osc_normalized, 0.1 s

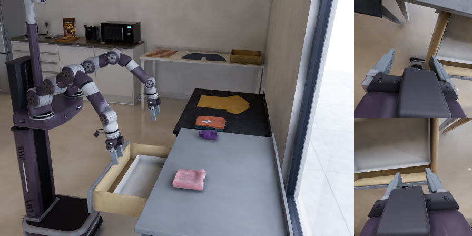R 554 -349 925, 17 5 -98, 4 -100 -5, 65. L 604 232 936, 18 -1 -98, -2 -100 0, 94. Base. Camera 1071 -1727 1723, -15 92 -37, 98 18 4

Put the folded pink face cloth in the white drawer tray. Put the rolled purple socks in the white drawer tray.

[0.018, -0.024, 0.001, 0.009, -0.005, -0.011, -0.38, 0.020, 0.002, 0.003, 0.000, 0.000, 0.000, -1.00, 0.000, 0.000, 0.000]
